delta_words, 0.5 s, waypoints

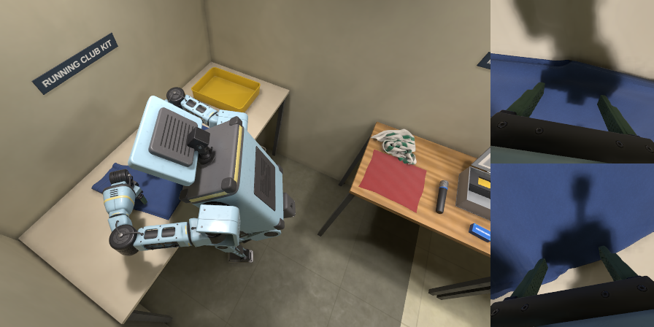R -485 1168 737, 0 100 1, -91 0 41, 89. L -564 1166 559, 0 100 -1, -91 0 41, 92. Base. Camera 1204, 0 83 55, 100 0 0

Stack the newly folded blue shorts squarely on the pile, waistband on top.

R down 18 tipaway 0 L down 18 tipaway 0 B500500500
